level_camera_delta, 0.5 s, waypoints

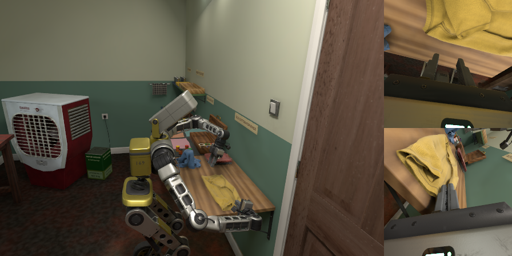R 273 791 1109, -21 17 96, 21 -95 22, 2. L 141 679 1363, -33 94 -7, 28 2 -96, 39. Base. Camera 1570, 1 31 95, 100 -3 0

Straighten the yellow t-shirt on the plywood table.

R499502498501499494501 L500500500500500500500 B500500500
